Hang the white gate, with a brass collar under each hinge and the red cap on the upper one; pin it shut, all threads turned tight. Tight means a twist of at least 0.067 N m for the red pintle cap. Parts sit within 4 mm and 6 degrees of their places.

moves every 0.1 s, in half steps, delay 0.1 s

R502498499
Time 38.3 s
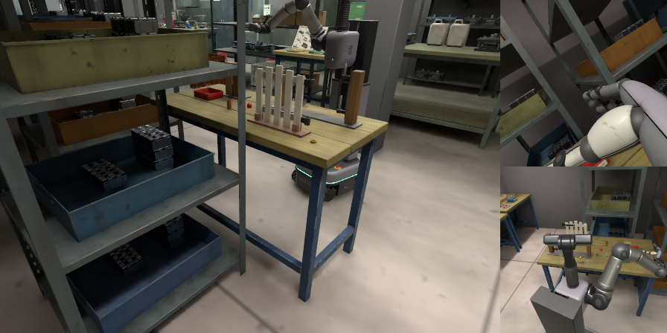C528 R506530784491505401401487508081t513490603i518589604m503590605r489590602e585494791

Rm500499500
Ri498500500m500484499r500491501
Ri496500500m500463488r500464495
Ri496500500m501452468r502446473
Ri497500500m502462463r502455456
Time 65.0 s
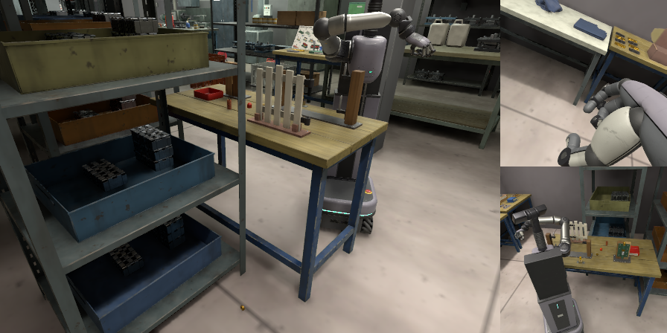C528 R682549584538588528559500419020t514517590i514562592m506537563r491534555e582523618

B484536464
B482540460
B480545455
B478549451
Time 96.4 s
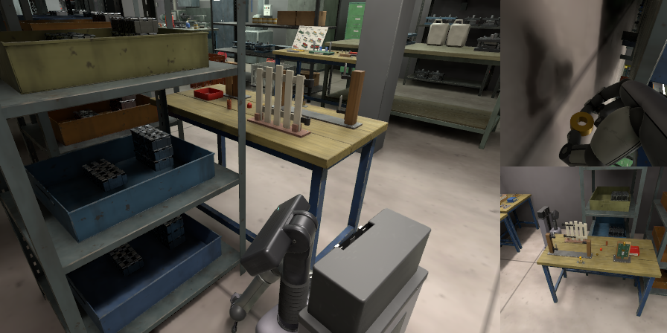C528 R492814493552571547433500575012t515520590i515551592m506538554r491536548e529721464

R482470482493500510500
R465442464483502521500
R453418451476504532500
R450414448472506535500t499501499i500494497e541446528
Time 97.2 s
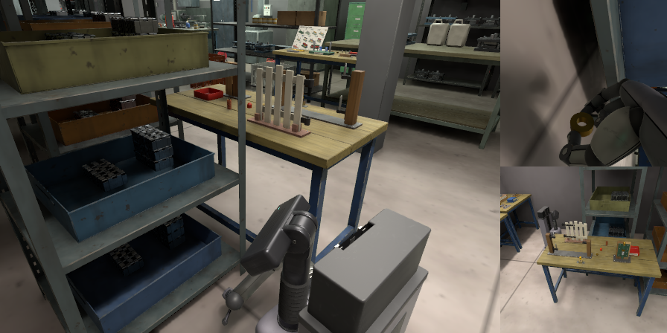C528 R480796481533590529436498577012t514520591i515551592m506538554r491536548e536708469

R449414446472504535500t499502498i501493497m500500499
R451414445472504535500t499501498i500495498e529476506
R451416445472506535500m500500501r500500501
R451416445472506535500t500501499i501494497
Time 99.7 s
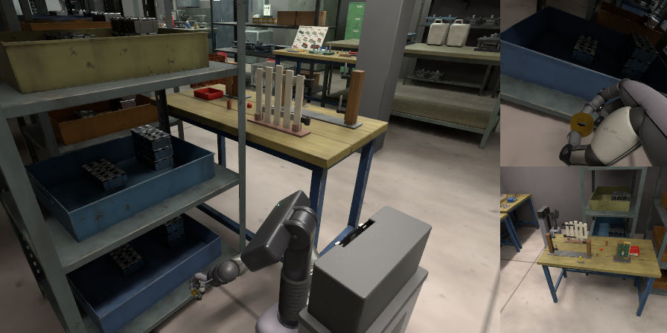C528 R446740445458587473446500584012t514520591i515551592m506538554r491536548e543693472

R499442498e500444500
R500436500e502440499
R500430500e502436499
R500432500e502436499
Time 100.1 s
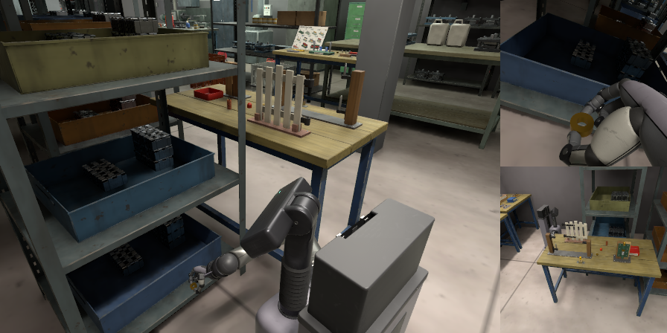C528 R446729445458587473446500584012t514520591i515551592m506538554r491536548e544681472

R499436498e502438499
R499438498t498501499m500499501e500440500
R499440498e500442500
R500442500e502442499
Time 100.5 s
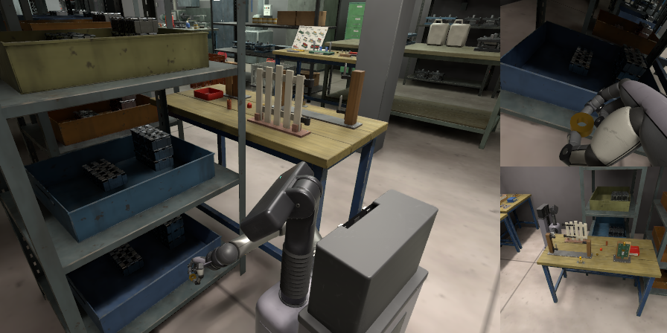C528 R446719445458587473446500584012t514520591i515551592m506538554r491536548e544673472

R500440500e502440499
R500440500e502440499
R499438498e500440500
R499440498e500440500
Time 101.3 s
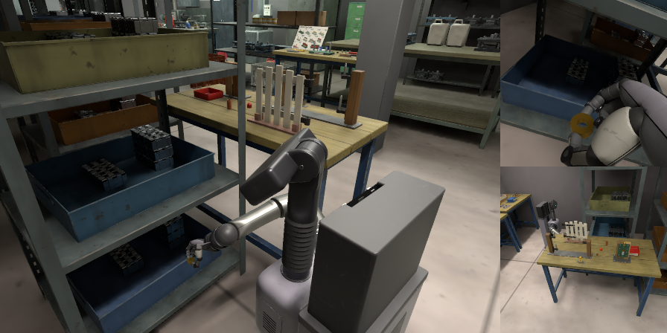C528 R446698445458587473446500584012t512520591i515550592m506537555r491536548e544650472

R499438498e500440500
R499442498e500442500
R499442498e500442500
R499442498e500442500
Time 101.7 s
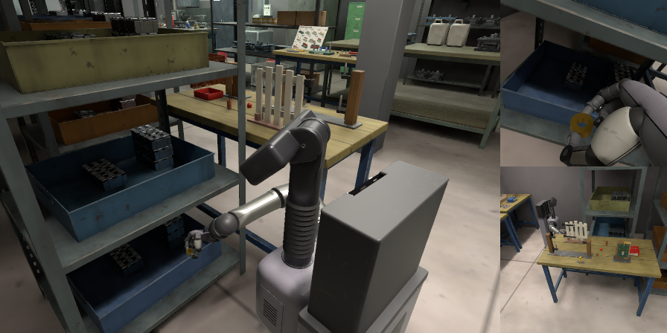C528 R446689445458587473446500584012t513520591i515551592m506537555r491536548e544643472

R499440498e502442499
R499440498e502442499
R499440498e502442499
R500440500e502440499
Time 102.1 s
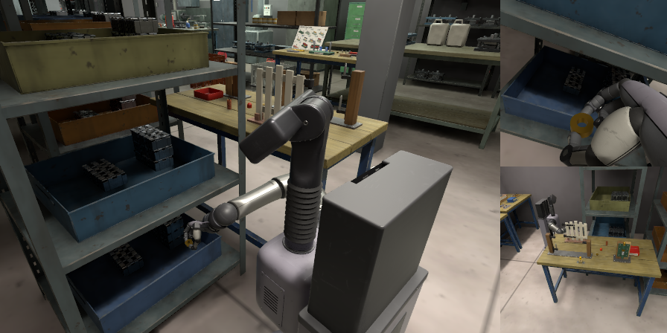C528 R446679445458587473446500584012t513520591i515551592m506537555r491536548e543633472

R500440500e502442499
R500440500e502440499
R499440498e500442500
R499442498e500442500
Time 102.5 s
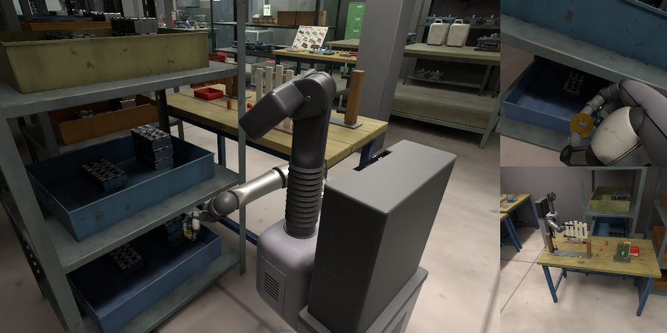C528 R446668445458587473446500584012t513520591i515551592m506537555r491536548e544621472

R499440498e500442500
R499440498e500442500
R499440498e500440500
R499442498e500442500
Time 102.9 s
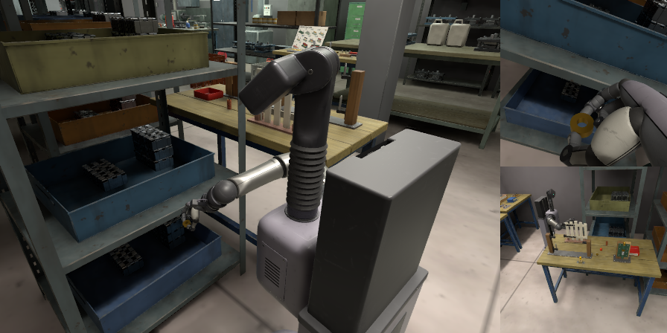C528 R446659445458587473446500584012t513520591i515551592m506537555r491536548e544613472

R499444498e500444500
R499448498e500446500
R499454498e500450500
R499462498e500458500
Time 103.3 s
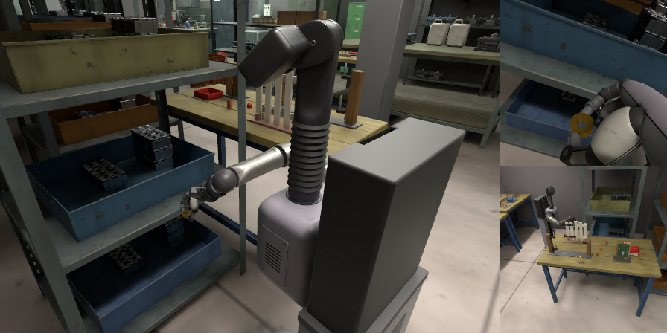C528 R446650445458587473446500584012t513520591i515551592m506537555r491536548e543603472

R499470498e500470500
R500480500e500478500
R500488500
hold
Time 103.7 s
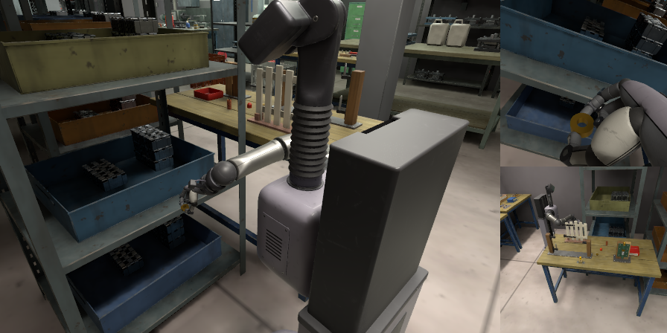C528 R446644445458587473446500584012t513520591i515551592m506537555r491536548e543598472

R499496498
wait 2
R499496498
R499492498e500494500
R499482498e500486500
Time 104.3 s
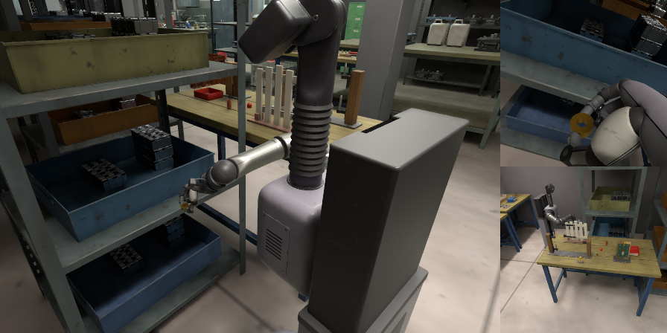C528 R446644445458587473446500584012t513520591i515551592m506537555r491536548e543596472

R499472498e502476499
R499462498e500464500
R499452498e502452499
R499442498e502444499
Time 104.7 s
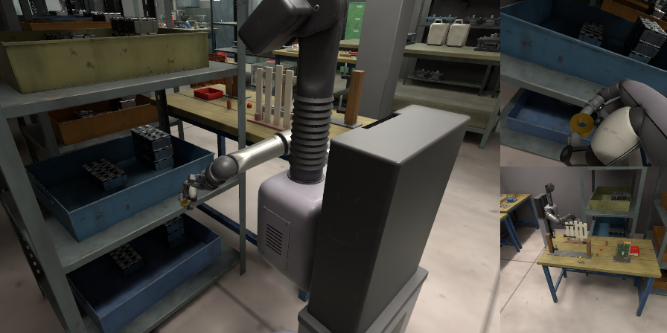C528 R446640445458587473446500584012t513520591i515551592m506537555r491536548e543593472

R499432498e502438499
R499430498e502436499
R499434498e502436499
R499436498e502438499
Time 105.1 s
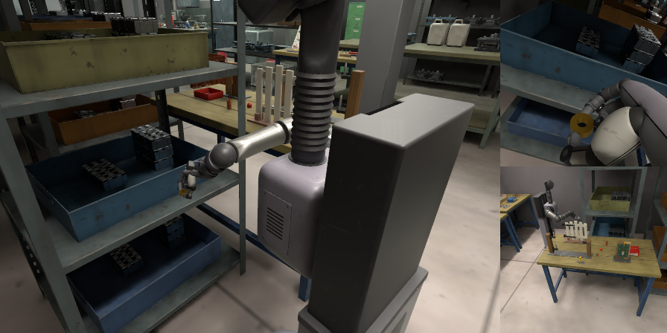C528 R446629445458587473446500584012t513520591i515551592m506537555r491536548e544583472

R499440498e502440499
R499440498e502442499
R499442498e502442499
R499442498e500442500
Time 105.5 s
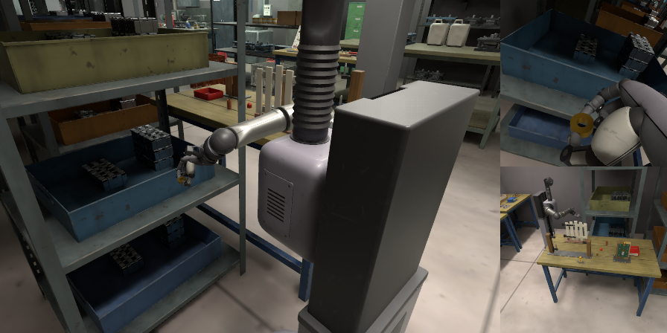C528 R446619445458587473446500584012t513520591i515551592m506537555r491536548e544573472

R499442498e500442500
R499442498e500442500
R499440498e502442499
R499440498e502442499
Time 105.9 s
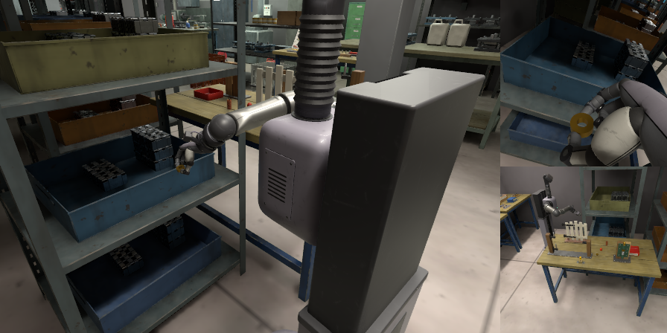C528 R446609445458587473446500584012t513520591i515551592m506537555r491536548e543563472

R499438498e502440499
R499440498e500440500
R499440498i501496499e500440500
R499440498e500440500
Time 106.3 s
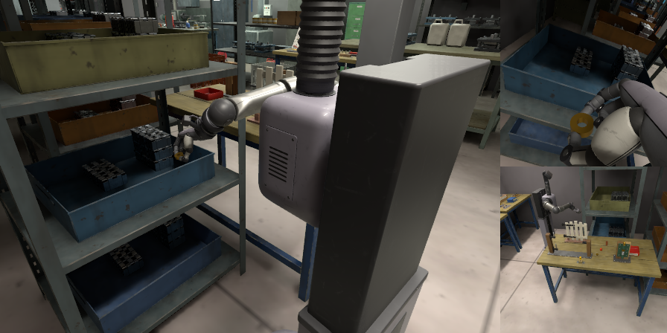C528 R446599445458587473446500584012t513520591i515551592m506537555r491536548e544553472

R499440498e500442500
R499442498e502444499
R499444498e502444499
R499442498e500444500
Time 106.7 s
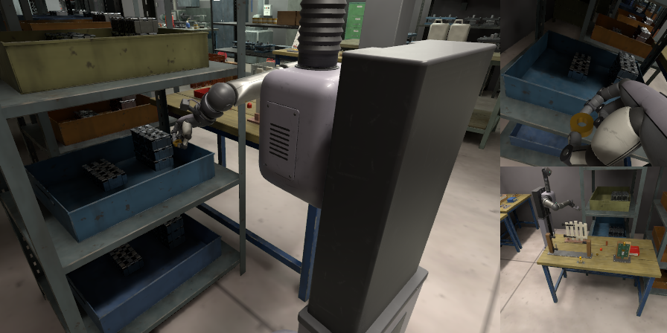C528 R446588445458587473446500584012t513520590i515551593m506537555r491536548e544541472

R499444498e500444500
R499448498e500448500
R499458498e500454500
R499468498e500466500
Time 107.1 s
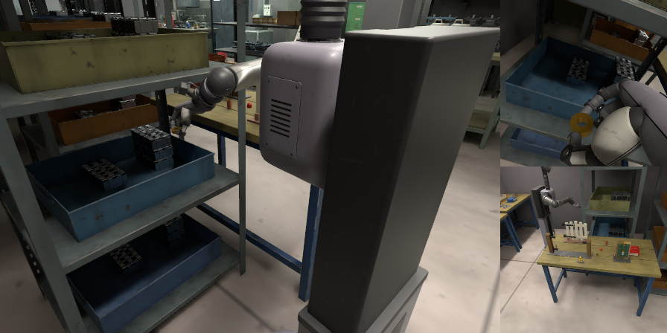C528 R446580445458587473446500584012t513520590i515551593m506537555r491536548e544534472

Re500478500
hold
hold
hold
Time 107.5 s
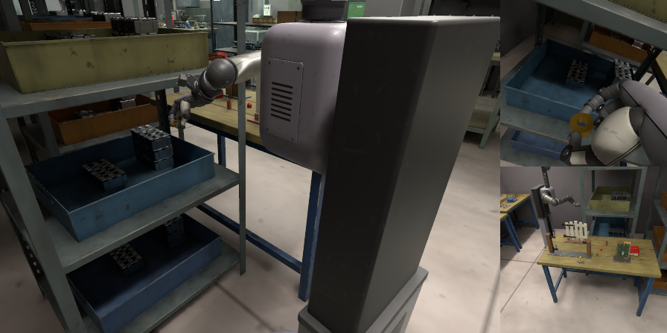C528 R446576445458587473446500584012t513520590i515551593m506537555r491536548e543529472

hold
B499498502
B496492507
R499496498 B491484515
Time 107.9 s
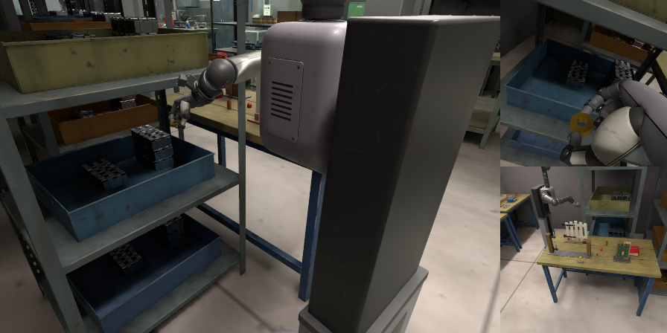C528 R446576445458587473446500584012t513520590i515551593m506537555r491536548e544529472

B487475523
Rt501502499i500495497 B483467531
B480460537
B477454543
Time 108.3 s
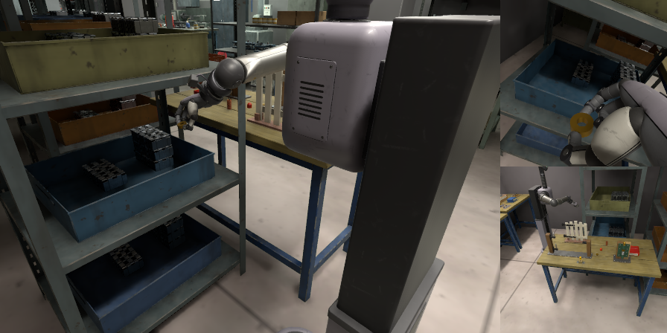C528 R452576441461587470440500580012t514520591i515551592m506537555r491536548e547529475

B474448548
B472443553
B471440555
B471438557
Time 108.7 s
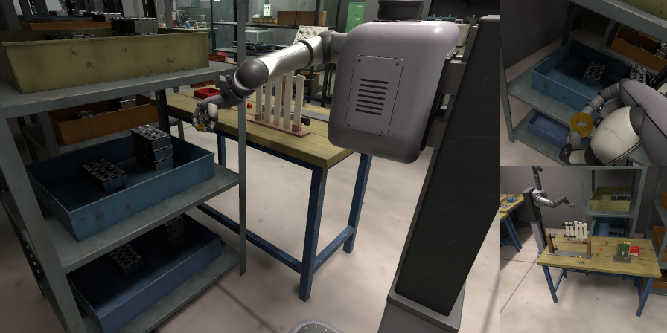C528 R466576436465587464428500570012t514520591i515551592m506537555r491536548e555529483

B470437558
B470438558
B471440556
B473442553
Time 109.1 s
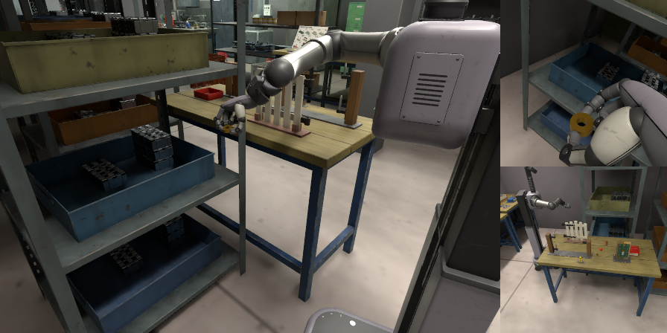C528 R483576433472587459417500556012t514520591i515551592m506537555r491536548e562529494

B474446550
B476452545
B479459539
B483465533
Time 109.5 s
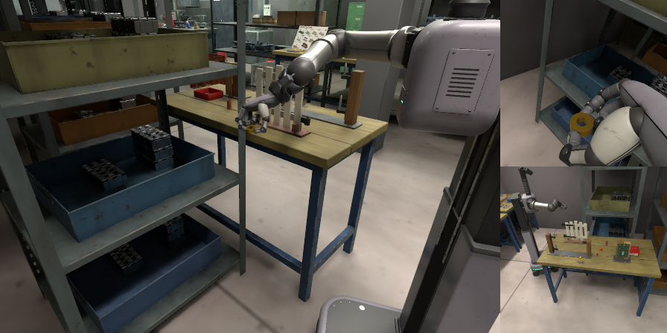C528 R498576432478587455410500544012t514520591i515551592m506537555r491536548e567529505

B486473526
B490481518
B495490509
B498496503
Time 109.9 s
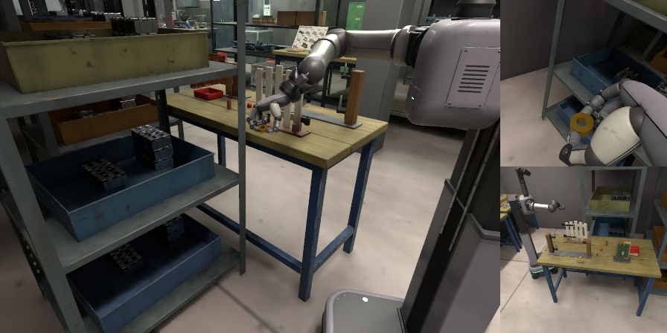C528 R505576433481587454407500538012t514520591i515551592m506537555r491536548e568529511

B498497501
B495493501
B491488502
B487483502
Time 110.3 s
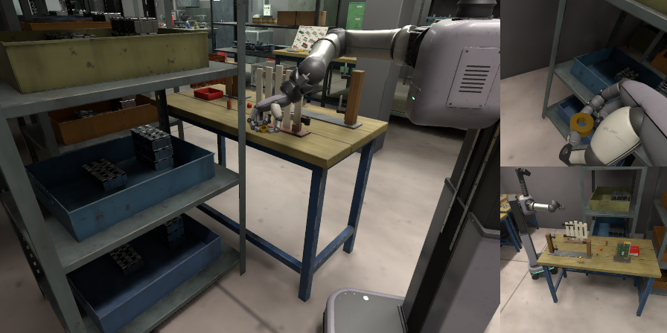C528 R506576433482587454407500537011t514520591i515551592m506537555r491536548e569529512

B485478503
B482474504
B480471505
Rt499501499 B477468506
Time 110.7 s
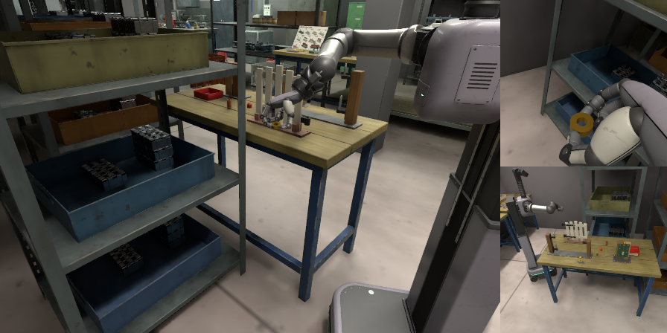C528 R515576440482587453407500536011t514520591i515551592m506537555r491536548e577529519

R504498499 B475464506
B472460506
B470457507
B468454508
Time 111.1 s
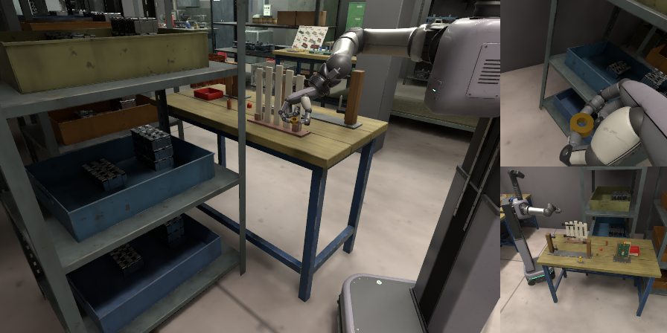C528 R529576451483587453406500534012t514520591i515551592m506537555r491536548e589529530

B466451508
B464449508
B462447508
B461444509
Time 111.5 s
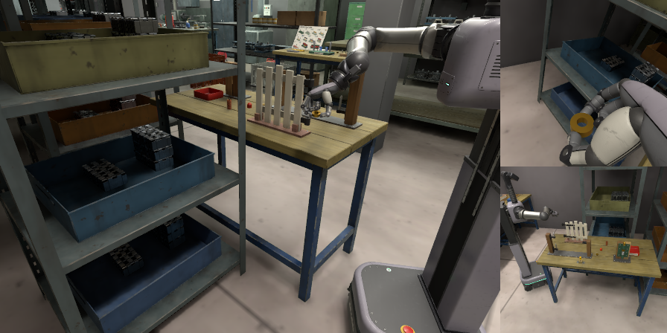C528 R548576467484587453405500532012t514520590i515551592m506537555r491536548e605529546

B460442509
B459441510
B458440510
B457439510
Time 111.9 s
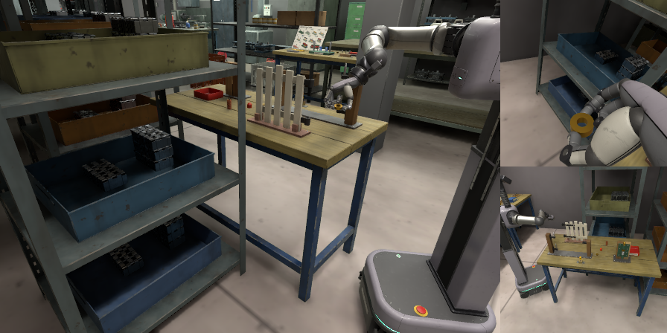C528 R570576485486587452404500529012t514520590i515551592m506537555r491536548e624529566

B457439510
B457439510
B458439510
B458439510
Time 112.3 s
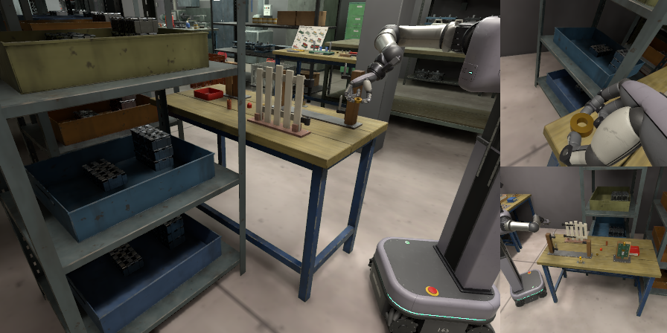C528 R595576507487587452403500526012t514520590i515551592m506537555r491536548e649529593

B458440509
B458441509
B459442509
B461443509
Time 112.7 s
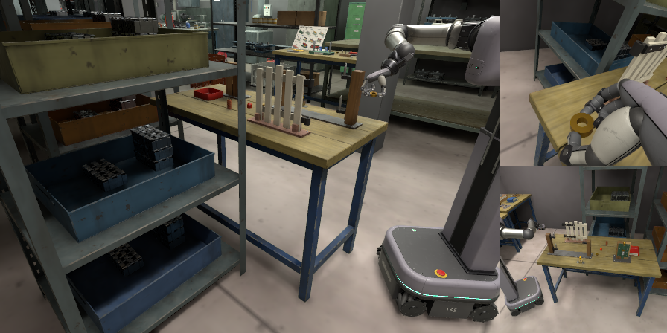C528 R616576527488587451403500523012t514520590i515551592m506537555r491536548e667529615

B463446509
B464448509
B465451508
B467453508
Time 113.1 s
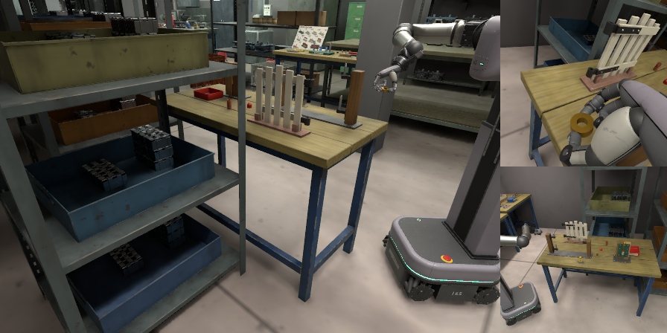C528 R631576544490587451402500521012t514520590i515551592m506537555r491536548e679529629

B470457507
B472460506
B474463506
B476466506
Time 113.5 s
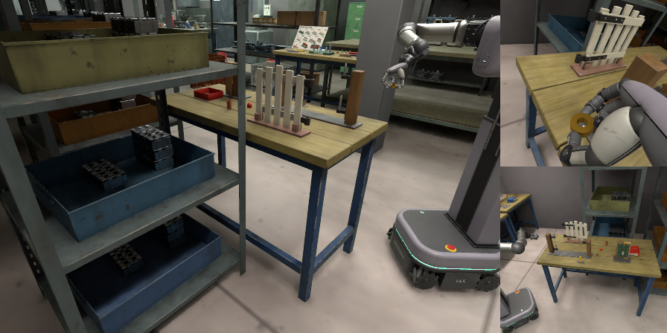C528 R646576559491587451402500519012t514520590i515551592m506537555r491536548e692529646

B479470505
B482475504
B485479503
B488483503
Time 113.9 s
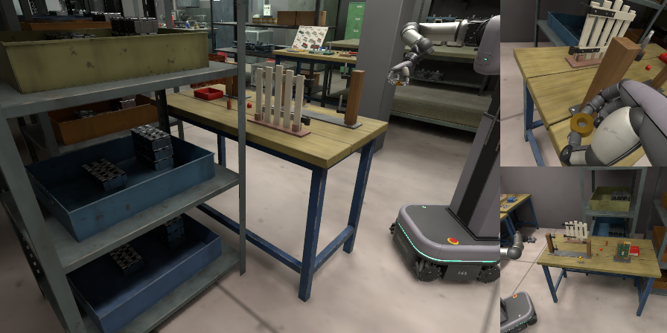C528 R655576569491587451402500518012t514520590i515551592m506537555r491536548e701529658

B491487502
B494491501
B497495501
B500496502
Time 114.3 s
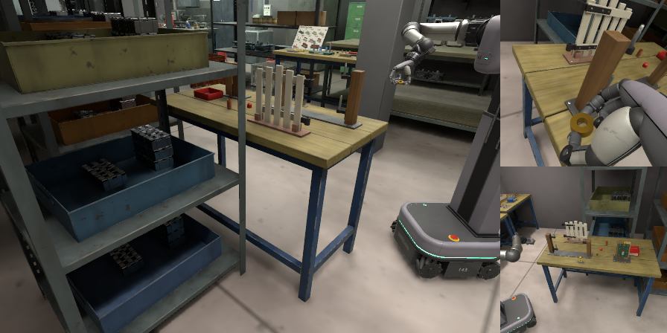C528 R659576573492587451401500517012t514520590i515551592m506537555r491536548e704529663

B503492505
B507483509
B510474514
B514466518
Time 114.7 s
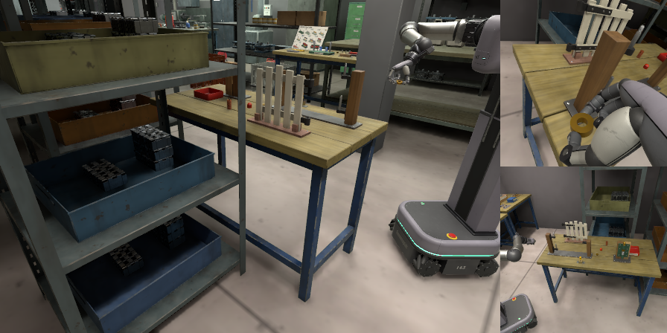C528 R657576575492587451401500515012t514520590i515551592m506537555r491536548e702529666

B517458522
B520452526
B522447529
B524443531
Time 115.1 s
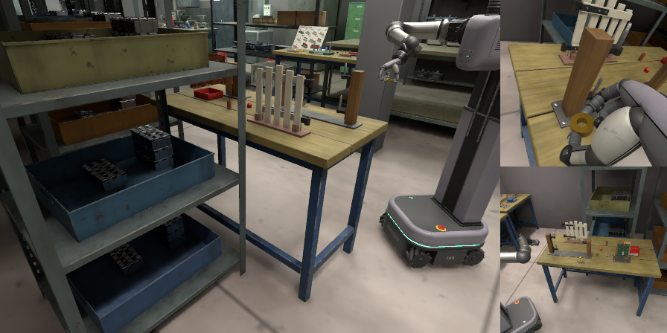C528 R650576586496587450400500508012t514520590i515551592m506537555r491536548e690529678

B525439533
B527437535
B527436535
B527436535
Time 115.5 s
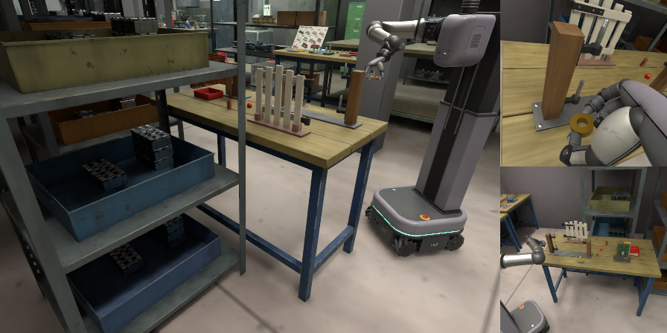C528 R640576600501587450400500498012t514520590i515551592m506537555r491536548e670529695

B526437534
B526440533
B524444531
B522449528
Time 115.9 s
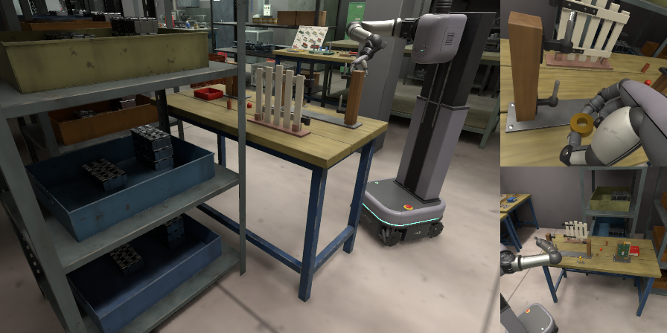C528 R627576613506587450401500488012t514520590i515551592m506537555r491536548e648529711

B519454525
B516460522
B513468518
B510476513
